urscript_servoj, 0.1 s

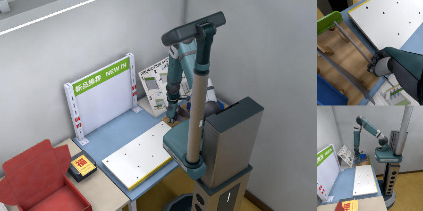R joints 11 45 126 9 -116, 407 -106 56, 15 -58 -80, -20 77 -60, 0, tips 19 59 115, 23 62 91, 5 63 96. Torso joints 706. Base. Camera -731 798 1466, 61 -41 -68, -56 -83 0
servoj([0.1948, 0.7897, 2.1969, 0.1540, -2.0196])
rq_move(255)
set_thumb([0.019, 0.059, 0.115])
set_index([0.023, 0.062, 0.091])
set_middle([0.005, 0.063, 0.096])
set_torso([0.706])
set_base([0.000, 0.000, 0.0000])

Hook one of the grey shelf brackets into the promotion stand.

servoj([0.1937, 0.7238, 2.2195, 0.1996, -2.0191])
set_thumb([0.020, 0.069, 0.109])
set_index([0.022, 0.061, 0.092])
set_middle([0.005, 0.062, 0.096])
set_base([0.000, 0.000, 0.0002])
